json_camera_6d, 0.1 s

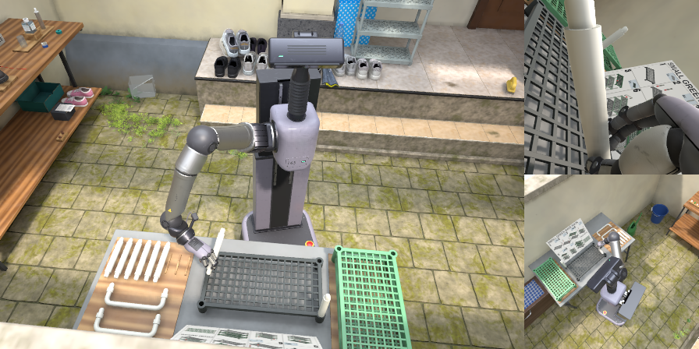R -173 302 1197, 22 82 53, 78 18 -60, 16, tips 13 24 104, 20 53 106, 6 52 105, -8 36 47. Base. Camera 1196, 2 -67 -74
{"arm": {"position": [-0.173, 0.302, 1.197], "rotation": [0.588, -0.545, 0.597, 0.779, 0.182, -0.600], "gripper": 0.016, "thumb": [0.013, 0.024, 0.104], "index": [0.020, 0.053, 0.106], "middle": [0.006, 0.052, 0.105], "ring": [-0.008, 0.036, 0.047]}, "base": [0.000, 0.000, 0.000]}

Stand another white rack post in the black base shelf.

{"arm": {"position": [-0.108, 0.293, 1.191], "rotation": [0.657, -0.614, 0.438, 0.682, 0.236, -0.692], "gripper": 0.001, "thumb": [0.014, 0.037, 0.101], "index": [0.019, 0.048, 0.104], "middle": [0.005, 0.046, 0.103], "ring": [-0.008, 0.035, 0.048]}, "base": [0.000, 0.000, 0.000]}
